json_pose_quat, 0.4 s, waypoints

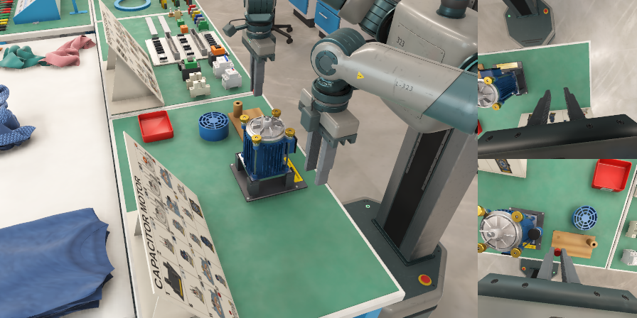R 514 -151 1026, -1 -1 -100, 0 -100 1, 17. L 539 262 1073, 1 -1 -100, -4 100 -1, 34. Base. Camera 877 769 1621, -24 -71 -66, -95 32 0
{"right": {"position": [0.514, -0.151, 1.026], "rotation": [0.005, 1.000, 0.000, -0.003], "gripper": 0.017}, "left": {"position": [0.539, 0.262, 1.073], "rotation": [0.003, -0.018, 1.000, -0.004], "gripper": 0.034}, "base": [0.000, 0.000, 0.000]}

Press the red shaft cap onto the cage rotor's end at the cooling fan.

{"right": {"position": [0.536, -0.025, 1.072], "rotation": [0.000, 1.000, -0.004, 0.000], "gripper": 0.000}, "left": {"position": [0.539, 0.294, 1.069], "rotation": [0.003, -0.017, 1.000, 0.000]}, "base": [0.000, -0.001, 0.000]}
